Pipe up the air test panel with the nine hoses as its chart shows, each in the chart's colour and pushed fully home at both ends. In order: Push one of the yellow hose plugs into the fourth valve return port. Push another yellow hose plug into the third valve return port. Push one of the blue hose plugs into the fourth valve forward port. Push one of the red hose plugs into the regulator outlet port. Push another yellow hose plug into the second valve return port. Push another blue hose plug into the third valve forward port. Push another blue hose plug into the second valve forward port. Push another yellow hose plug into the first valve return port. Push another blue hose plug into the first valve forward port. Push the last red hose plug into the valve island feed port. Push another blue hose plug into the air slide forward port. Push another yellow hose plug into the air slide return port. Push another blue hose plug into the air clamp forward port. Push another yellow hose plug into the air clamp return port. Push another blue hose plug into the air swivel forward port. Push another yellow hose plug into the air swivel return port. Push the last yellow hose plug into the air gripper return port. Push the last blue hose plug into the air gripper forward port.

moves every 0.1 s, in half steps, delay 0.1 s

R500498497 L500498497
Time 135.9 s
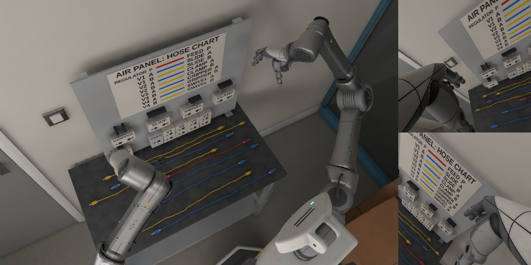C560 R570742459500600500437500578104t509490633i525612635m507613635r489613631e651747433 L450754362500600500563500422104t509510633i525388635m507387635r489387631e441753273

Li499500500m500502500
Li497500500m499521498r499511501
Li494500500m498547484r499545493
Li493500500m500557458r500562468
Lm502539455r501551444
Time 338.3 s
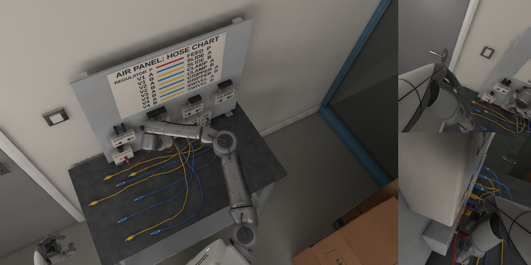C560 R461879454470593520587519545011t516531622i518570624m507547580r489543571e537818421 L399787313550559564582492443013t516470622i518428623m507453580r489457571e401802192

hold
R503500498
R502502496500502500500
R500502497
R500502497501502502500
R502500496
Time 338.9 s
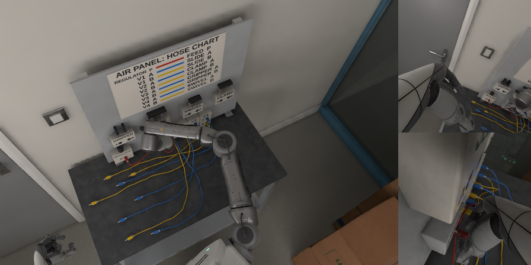C560 R461880453470593520588519544011t516531622i518570624m507547580r489544571e537819421 L399787313550559564582492443013t516470622i518428623m507453580r489457571e401802192

hold
hold
hold
Rt500503500i500497500
Rt501505500i500495500
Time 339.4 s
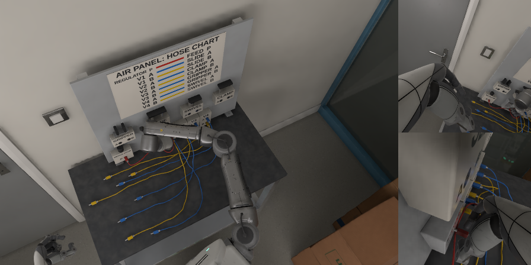C560 R460880453470593521588519544011t516531622i518570624m507547580r489544571e537819421 L399787313550559564582492443013t516470622i518428623m507453580r489457571e401802192

Ri500495500
Rt501505500i501495500
Rt501505500i501495500
Rt501505500i500501500
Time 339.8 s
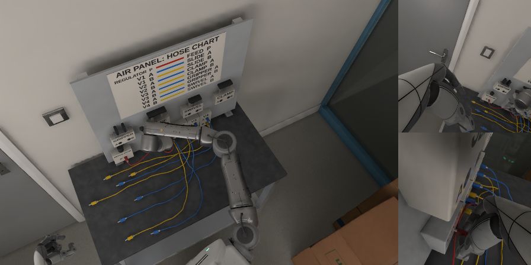C560 R461880453470593521588519543002t517537622i519565624m507547580r489544571e537819421 L399787313550559564582492443013t516470622i518428623m507453580r489457571e401802192

Rt500502499i500497498
Rt500504498i501493497m500500499r500500499
Rm500500498r500500498
hold
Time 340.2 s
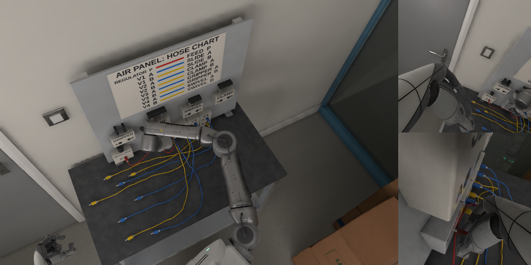C560 R461880453470593521588519543000t518539622i519563623m507546579r489544570e537819421 L399787313550559564582492443013t516470622i518428623m507453580r489457571e401802192

Rt500504499m500501498r500500498
Rt500504499
Rt500504499
R503500500500498500500t500504499
R503500500500496500500
R503500500500494500500
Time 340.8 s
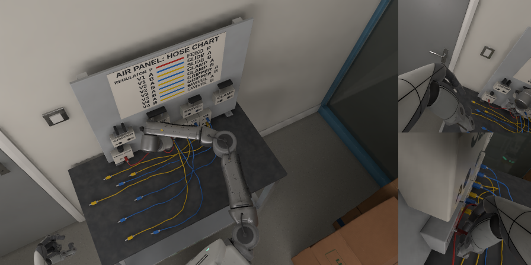C560 R461880453470593520588519544000t518539622i519563623m507547577r489544568e537819421 L399787313550559564582492443013t516470622i518428623m507453580r489457571e401802192

R503500500500494500500
R502500503500496500500
R499500506
R497500510
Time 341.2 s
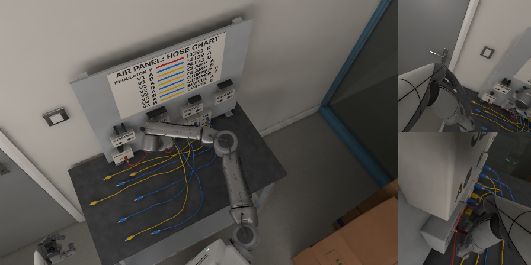C560 R461880453469593519586519547000t518539622i519563623m507547577r489544568e538818422 L399787313550559564582492443013t516470622i518428623m507453580r489457571e401802192

R496500511
R494500512
R494500512t500506498m500500499
R497502510t500507498i501494498r500501499
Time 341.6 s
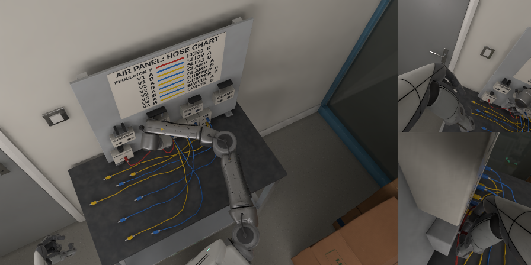C560 R460880455469593519586519547000t518539622i519562623m507547577r489544568e537819421 L399787313550559564582492443013t516470622i518428623m507453580r489457571e401802192

R499502506t500507497i501493497
R500502503t500508497i501492497
R503502498t501509497i502491496m500500499r500500499
R505500493t501510497
Rt501510496i502490495
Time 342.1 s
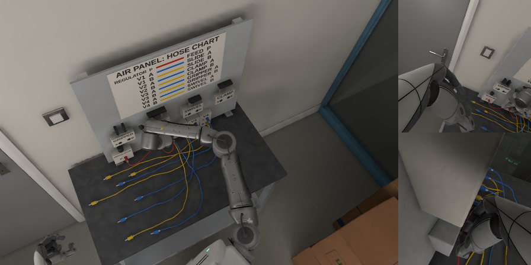C560 R459880455469593519586519547000t518539622i519562623m507547576r489545567e537819421 L399787313550559564582492443013t516470622i518428623m507453580r489457571e401802192

Rt501511496i502489495m500500499r500500499
Rt501512495i502488494
Rt501513495i502487494
Rt501513495m500500499
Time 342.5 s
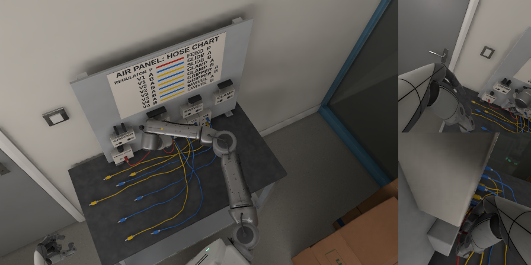C560 R460880455469593519586519547000t518540622i520562623m507547575r489544566e537819422 L399787313550559564582492443013t516470622i518428623m507453580r489457571e401802192

Rt501512495 L504500502t500497500i500503500
Rt500505497i500494496m499500502r500500502 L507508509500498500500t501495500i501506500
Rt499496499i498503499m499500505r500499504 L515518522501496502500t501494500
Rt498491500i498508500m500500506r500499505 L523530538503494500500t501494500i501505500
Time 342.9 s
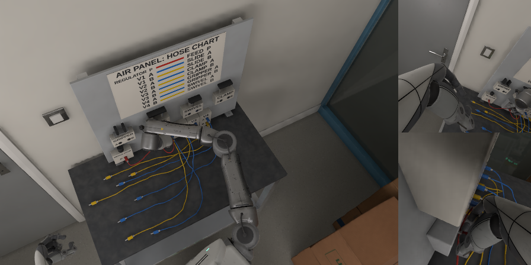C560 R460880455469593519586519547000t518540622i520562623m507547574r489544566e537819421 L400788314549559564582492444009t517467623i518431624m507453580r489457571e401802192

Rt498491501i498509501m500499504 L528544552503492500500t501495500i500505500
R503500500t499494501m500500502 L534554565503490500500t501494498i501506498
Rt500498500 L537560573503490500500t500499500i500501500
L538560577504488502500i500500501
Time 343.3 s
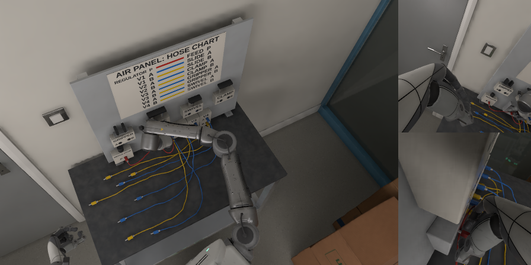C560 R460880455469593519586519547011t516531622i518570623m507547580r489543571e537819421 L405798325546558568585493449000t518460622i519438623m507453580r489457571e397801198

R504498499t500501500 L538560577502488503500
R505498496 L538562577502488503500
R505498493498502501500i500500501 L536562577504488502500e465482597
R507498492498506501500 L536560577504488502500
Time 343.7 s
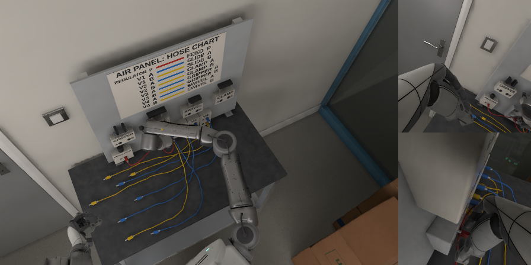C560 R460880454469593519586519547012t516531622i518571623m507547580r489543571e537819421 L412812342539557572589495455000t518461623i519438624m507453580r489457571e388799214

R507498489500506500500 L537558578503486500500
R505498491500504500500 L535560579503486500500
R503498495 L532560579502488503500
R502498496500502500500i500499499 L532560579502488503500
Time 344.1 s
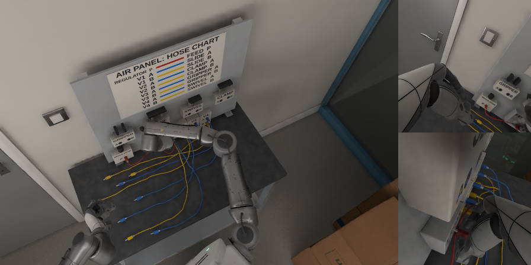C560 R461880453470593520588519544011t517531622i518571624m507547580r489543571e537819422 L419825360533555577593496463000t518461623i519438624m507453580r489457571e382797238

L531560580504486502500
R502498499 L531560580504486502500e506522636
L529560582504486502500
L529558584504486502500
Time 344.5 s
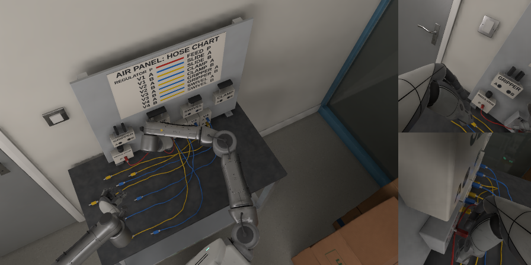C560 R461880453470593520588519543011t517531622i518570624m507547580r489543571e537819421 L425839378526553580596498471000t518461623i519438624m507453580r489457571e381800267

L528558583504486502500
L525558582503486500500
L523558584503488500500
L523556584504488502500
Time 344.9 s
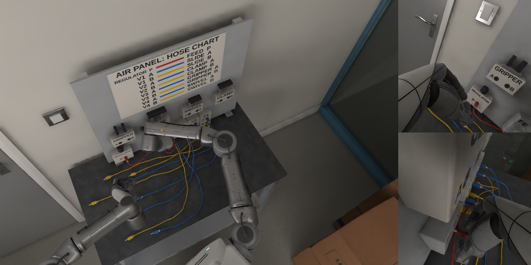C560 R461880453470593520588519543011t517531622i518570624m507547580r489543571e537819421 L431851397519552584598498479000t518461623i519438624m507453580r489457571e386809292

L521554583502490503500
L517554586501492502500e547544578
L516554587501494502500e550546573
L513552587e552544566
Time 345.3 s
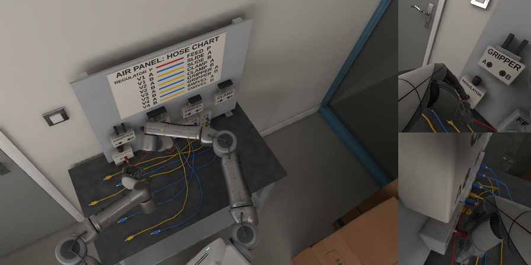C560 R461880453470593520588519543011t517531622i518570624m507547580r489543571e537818422 L436863416513550585599499485000t518461623i519438624m507453580r489457571e396819311

L511546584e549542555
L507538573
L505530557
L503520539
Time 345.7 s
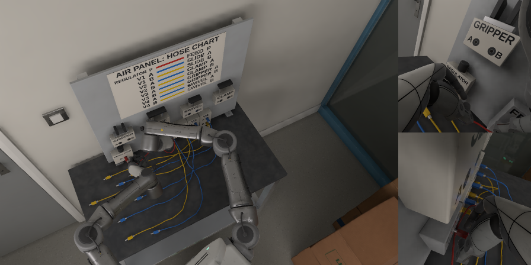C560 R461880453470593520588519543011t517531622i518570624m507547580r489543571e537819421 L439874435512550586599500487000t518461623i519438624m507453580r489457571e407827324

L499510521
L498502507
L497498500
hold
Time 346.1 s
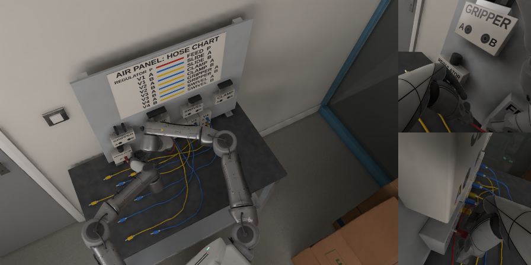C560 R461880453470593520588519543011t517531622i518570624m507547580r489543571e537819421 L439877441511550586599500487000t518461623i519438624m507453580r489457571e411830327

hold
hold
hold
R499498496 L498496497
hold
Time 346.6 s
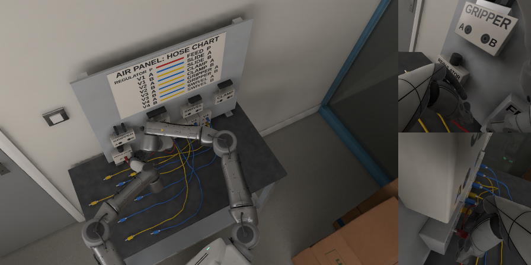C560 R461880453470593520588519543011t517531622i518570624m507547580r489543571e537819421 L439877441511550586599500487000t518461623i519438624m507453580r489457571e411830327

hold
R500496497
hold
Rt500501500i500499500
Rt501504500i501496500
Rt501505500i501495500
Rt501505500i500495500
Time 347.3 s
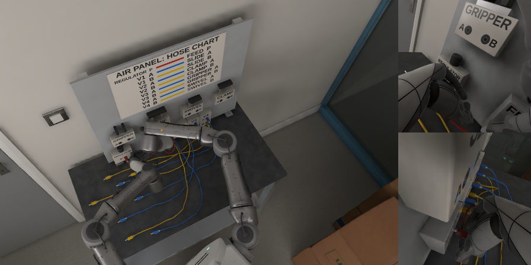C560 R461880452470593520588519543009t517533622i518569624m507547580r489543571e537819421 L439877441511550586599500487000t518461623i519438624m507453580r489457571e411830327

Rt501505500i500495500
Rt501505500i500495500
Rt501505500i500499500
Rt501504499i501495498
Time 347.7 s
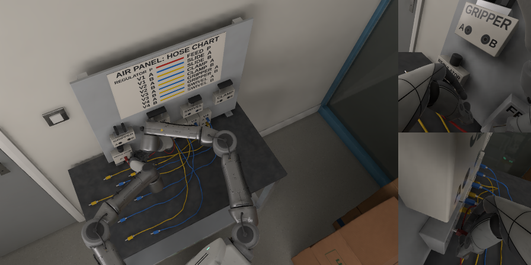C560 R461880453470593520588519543001t518539622i519564624m507547580r489543571e537819421 L439877441511550586599500487000t518461623i519438624m507453580r489457571e411830327

Rt500506498i501493497m500500498r500500499
Rr500500498
Rm500500498
Rm500500498r500500498
hold
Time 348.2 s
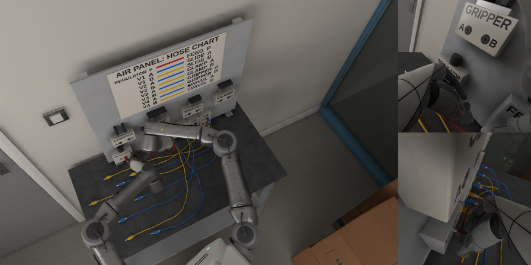C560 R461880452470593520588519543000t518540623i519563624m507547578r489543569e537819421 L439877441511550586599500487000t518461623i519438624m507453580r489457571e411830327

hold
R499498498500496500500
R499498498500490500500
R499498498500490500500
R500498500500492500500
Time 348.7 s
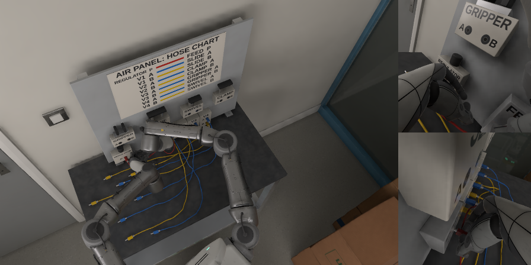C560 R461880452469593519587519546000t518540623i519563624m507547577r489543568e538818422 L439877441511550586599500487000t518461623i519438624m507453580r489457571e411830327

R497498502
R495498507
R493498508
R492498509t500507497i501493497m500500499
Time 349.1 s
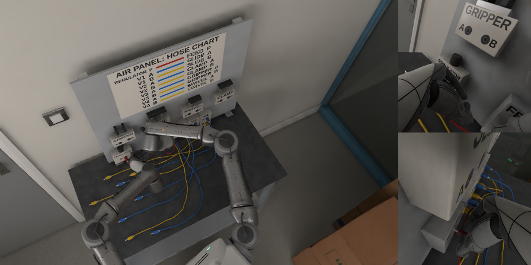C560 R460880453469593518585519549000t518540623i519563624m507547577r489543568e538818422 L439877441511550586599500487000t518461623i519438624m507453580r489457571e411830327

R492500509
R493500508t501508497i502491497r500501499
R495500507t501509497i502491496m500500499
R497500502t501510497i502490496
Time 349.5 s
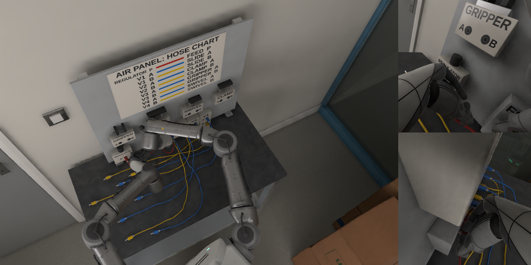C560 R460879455469593518585519549000t518540622i519562624m507547576r489544568e537819421 L439877441511550586599500487000t518461623i519438624m507453580r489457571e411830327

R499500496t501511496i502489495r500500499
R501500492t501511496m500500499
R501500492t501512495i502488494r500500499
Rt501513495i501487494
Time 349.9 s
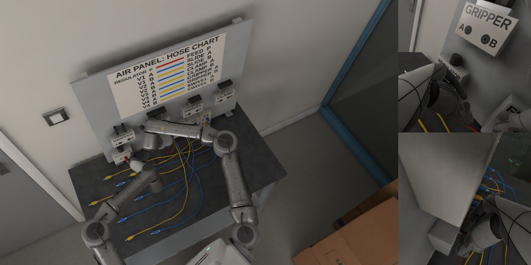C560 R460879455468593518585519549000t518540623i520562624m507547575r489544567e537818421 L439877441511550586599500487000t518461623i519438624m507453580r489457571e411830327

Rt502514494i502486493m500500499r500500499
Rt502514494
R500496497t502515493i503485492
Rt502516493i502484491m500500499
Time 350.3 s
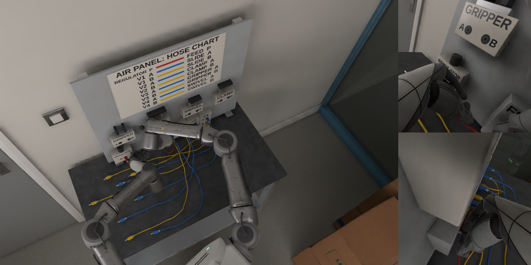C560 R460880455468593518585519549000t518541622i520563624m507547574r489544566e538818422 L439877441511550586599500487000t518461623i519438624m507453580r489457571e410830327

Rt502517493i502483491r500500499
Rt502517492
Rt502518492i503482490r500501499
Rt502518492
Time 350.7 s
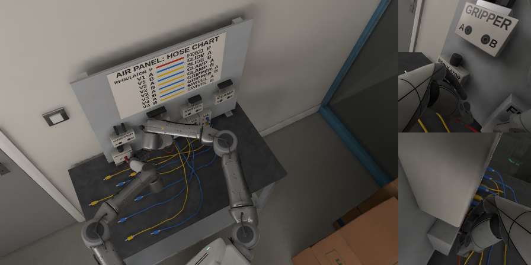C560 R460879455468593518585519549000t518541623i520563624m507547573r489544565e538818421 L439877441511550586599500487000t518461623i519438624m507453580r489457571e410830327

Rt501510495i501489494m500500502r500500502
Rt499498498i498500498m500500505r500499505
Rt499492500i499506500m500500506r500499506
Rt499491500i499507500m500500502
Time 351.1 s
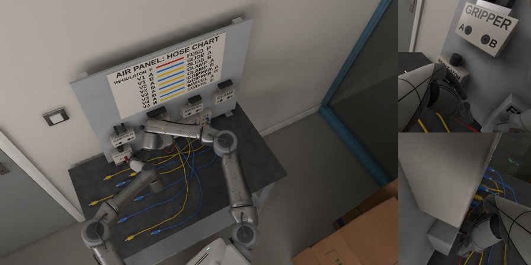C560 R460879455468593518585519549000t518540622i519563623m507547575r489544567e537818421 L439877441511550586599500487000t518461623i519438624m507453580r489457571e410830327

Ri499506501m500500502
R500498497t500497500m500500502
hold
Rt500501500
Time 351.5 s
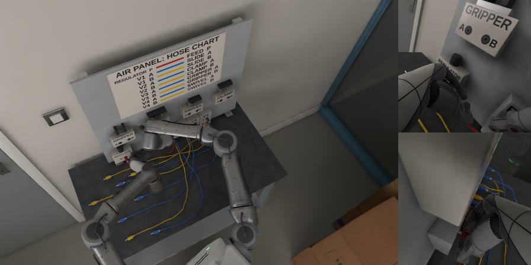C560 R459879455468593518585519549010t517532622i518569624m507547579r489544571e537818421 L438877441511550586599500487000t518461623i519438624m507453580r489457571e410830327

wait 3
R500498497
R502500493500502500500i499500500
R503500490501504502500
R504500489501506502500
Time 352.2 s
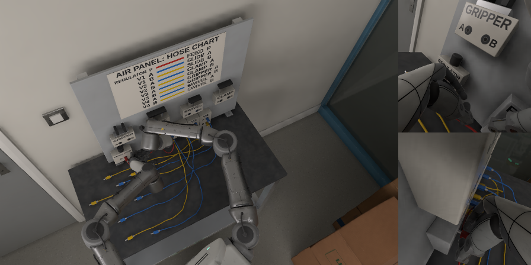C560 R460880454469593518585519548010t517532622i518570624m507547580r489544571e537818421 L439877441511550586599500487000t518461623i519438624m507453580r489457571e411830327

R506498488500508500500
R504498489499508498500i500499500
hold
hold
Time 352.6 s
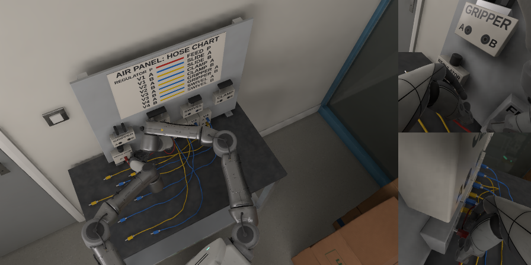C560 R461880453470593520588519544010t517532622i518569624m507547580r489544571e537819421 L439877441511550586599500487000t518461623i519438624m507453580r489457571e411830327

Ri500499500
Rt501504500i501496500
Rt501505500i501495500
Rt501505500i501495500
Rt501505500i500495500
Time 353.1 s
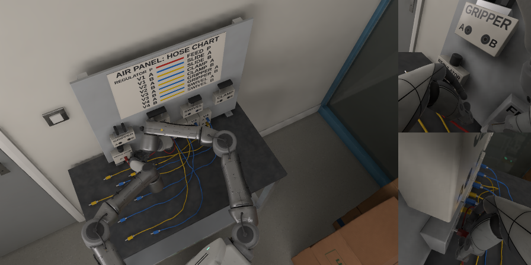C560 R461880453470593520588519544005t517536622i519566624m507547580r489544571e537819421 L439877441511550586599500487000t518461623i519438624m507453580r489457571e411830327

Rt501505500i500500499
Rt500502500i500497499
Rt500505498i501493497m500500498r500500499
R500498497m500500497r500500498
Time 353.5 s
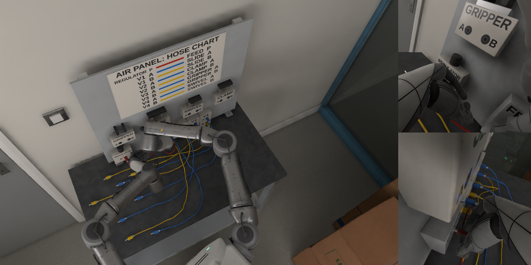C560 R461880453470593520588519544000t518539623i519565624m507547580r489544571e537819421 L439877441511550586599500487000t518461623i519438624m507453580r489457571e411830327

Rm500500497r500500497
hold
Rm500500498
Rr500500499
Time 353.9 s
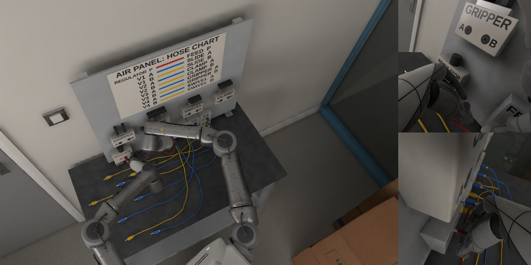C560 R461880453470593520588519544000t518539622i519563624m507547576r489544568e537819421 L439877441511550586599500487000t518461623i519438624m507453580r489457571e411830327

hold
hold
hold
hold
Rm499500501r500500501
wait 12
R500496497
R502494496
R502494496
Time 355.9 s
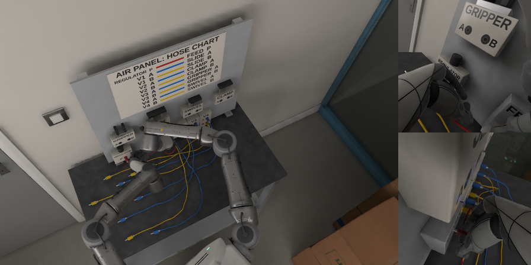C560 R461880453470593520588519544000t518539622i519563624m506547576r489544568e537819421 L439877441511550586599500487000t518461623i519438624m507453580r489457571e411830327

hold
R500496497t500506498i501493497
hold
Rt501507497i502492496m500500499r500500499
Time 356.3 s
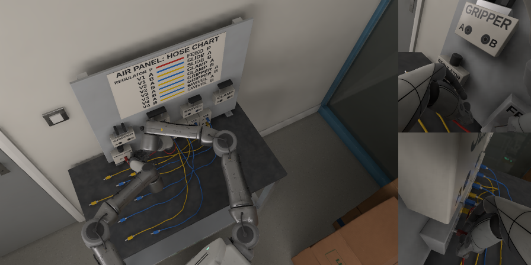C560 R461879453470593520588519544000t518539622i519562624m506547576r489544568e537818421 L439877441511550586599500487000t518461623i519438624m507453580r489457571e411830327

Rt501508497i502491496
Rt501509497
Rt501510496i501490495r500500499
Rt501511496i501489495m500500499
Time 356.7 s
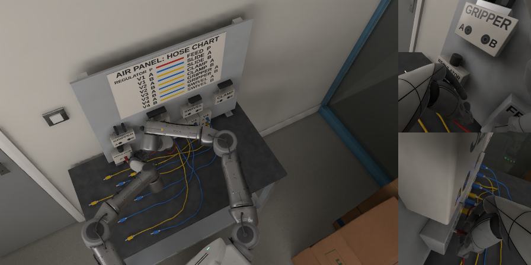C560 R461879453470593520588519544000t518540622i520562624m507547575r489544567e537818421 L439877441511550586599500487000t518461623i519438624m507453580r489457571e411830327

Rt501512495i502488494
R500496497t501512495m500500499r500501499
Rt501513495i502487494m500501497r500501498
Rt501514494i502486493m500500497r500501497
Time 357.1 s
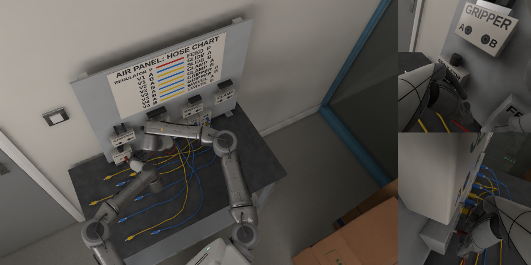C560 R461879453470593520588519544000t518540622i519562624m507547574r489545566e537818421 L439877441511550586599500487000t518461623i519438624m507453580r489457571e411830327

Rt502515494m500500497r500501497
Rt502516494i503485492m500500497r500501497
Rt502516494
Rt502516493m500501498r500501498
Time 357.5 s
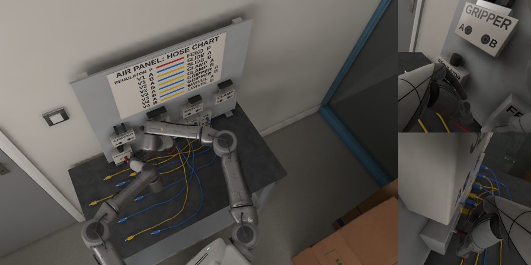C560 R461879453470593520588519544000t518540623i519562624m507547570r489546562e537818421 L439877441511550586599500487000t518461623i519438624m507453580r489457571e411830327

Rt502516493i503484492
Rt502516493m500501499
Rt502516493
R500496497t502517493
Rt502517493
Rt502517493i503484491
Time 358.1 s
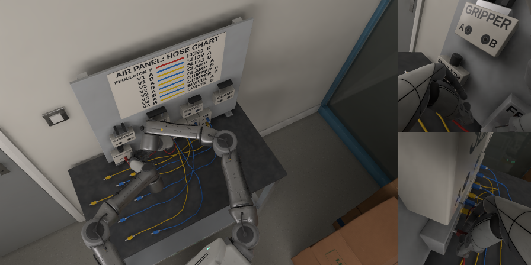C560 R461879453470593520588519544000t518540623i519561624m507549568r489547560e537818421 L439877441511550586599500487000t518461623i519438624m507453580r489457571e411830327

Rt502517492i503483491
Rt502517493
Rt502520491i501479488
Rt503523488i501476485
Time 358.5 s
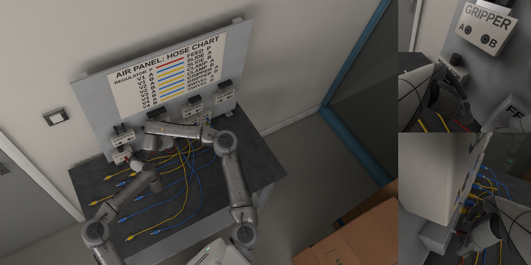C560 R461879453470593520588519543000t518541623i523562625m507549568r489547560e537818421 L439877441511550586599500487000t518461623i519438624m507453580r489457571e411830327

Rt503527486i502473483
Rt503525487i504475484
Rt502520490i503480488m500500499r500500499
Rt503523488i504478486
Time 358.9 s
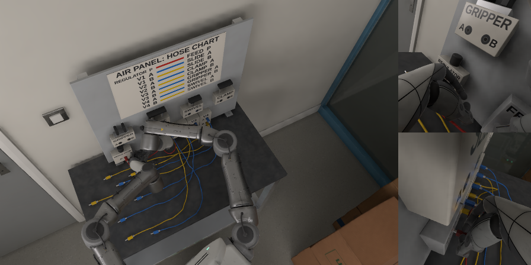C560 R461879453470593520588519544000t518540624i520561625m507549568r489547560e537818421 L439877441511550586599500487000t518461623i519438624m507453580r489457571e410830327

Rt502520491i503481489
Rt503523489i504478487
R499498498500498500500t502519492i503483490
Rt502519491
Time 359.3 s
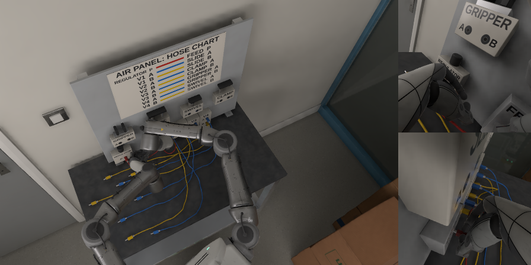C560 R461879453470593520588519544000t518540624i519561625m507549567r489547559e537818421 L439877441511550586599500487000t518461623i519438624m507453580r489457571e410830327

R498498501t502519491
R495500504t502519491
R492500509t502520491i504481489r500500501
R493498513t503523489i505478487
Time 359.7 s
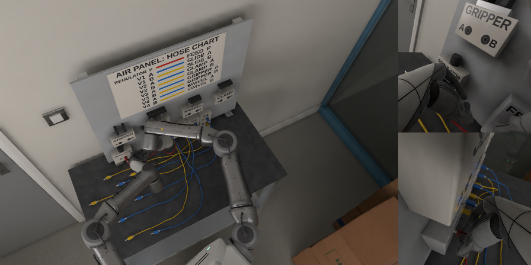C560 R461879453470593519588519544000t518540624i519561625m507549567r489547559e537818421 L439877441511550586599500487000t518461623i519438624m507453580r489457571e411830327

R491498515t503527486i505475484
R491500515t504530484i506473481 L499500498
Rt504532482i507470479
Rt505535479i508468475
